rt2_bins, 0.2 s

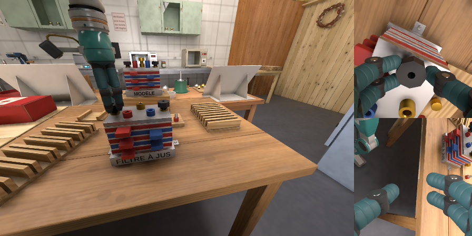R 296 -223 281, -10 73 -68, 55 61 57, 30, tips 0 -24 145, 12 23 147, -12 23 146. L 363 320 151, 0 -1 -100, 46 89 0, 23, tips 0 20 145, 12 -20 146, -12 -20 146. Base. Head 28 27. Camera 189 43 252, 79 42 -45, 47 -88 0

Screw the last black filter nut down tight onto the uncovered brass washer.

0 128 128 128 128 128 128 194 128 128 128 128 128 128 128 128 128 128 127 128 128 127 43 239 128 124 126 128 130 127 128 130 127 128 128 128 128 128
